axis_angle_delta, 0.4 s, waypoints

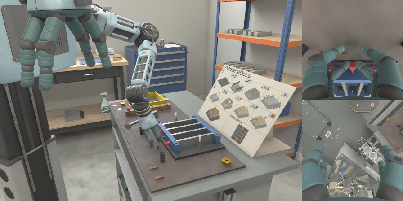R 429 -195 456, 0 0 -100, 0 100 0, 112, tips 19 -66 131, 19 66 131, -19 66 131, -19 -66 131. L 328 274 37, 18 19 -96, -72 70 0, 29, tips 18 23 131, 19 -23 131, -19 -12 129, -19 12 129. Base. Camera 709 -457 539, -44 82 -37, 89 46 -3

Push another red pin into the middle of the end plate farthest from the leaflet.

right position: 0.0 0.0 0.0
left position: 0.5 0.6 0.1; rotation: -0.78 0.63 0.00 2.6; gripper: 2.9; thumb: 0.0 0.0 0.0; index: 0.0 0.0 0.0; middle: 0.0 1.3 -0.6; ring: 0.0 -1.3 -0.6
base: 0.0 0.0 0.0
